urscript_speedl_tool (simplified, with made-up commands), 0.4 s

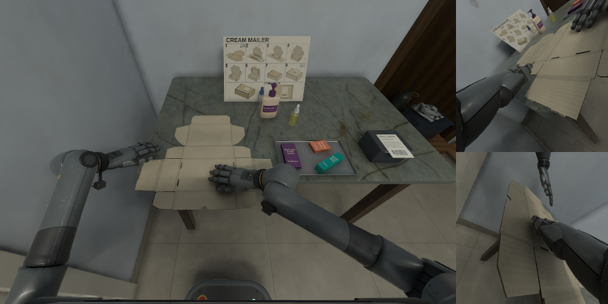R 28 610 336, -13 97 21, -90 -20 38, 27, tips 58 103 74, 33 143 96, 6 151 103, -22 145 97. L -336 578 402, 12 98 15, -57 20 -80, 27, tips 58 -103 74, 33 -142 96, 6 -150 104, -22 -143 97. Base. Head 0 50. Camera 1332, 0 76 64, 100 0 0

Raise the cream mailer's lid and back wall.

right: speedl(in_tool([-0.037, 0.018, 0.031, -0.44, -0.61, -0.22]), a=5)
right: rq_move(188)
right: set_thumb([-0.003, 0.000, 0.000])
right: set_index([0.000, 0.000, 0.000])
right: set_middle([0.000, 0.003, -0.002])
right: set_ring([0.000, 0.000, 0.000])
left: speedl(in_tool([-0.116, -0.131, 0.041, 0.16, -0.03, -0.09]), a=5)
left: rq_move(181)
left: set_thumb([0.000, 0.000, 0.000])
left: set_index([0.000, 0.000, 0.000])
left: set_middle([0.000, -0.001, -0.002])
left: set_ring([0.000, 0.000, 0.000])
set_base([0.000, 0.000, -0.002])
set_head([0.00, 0.00])
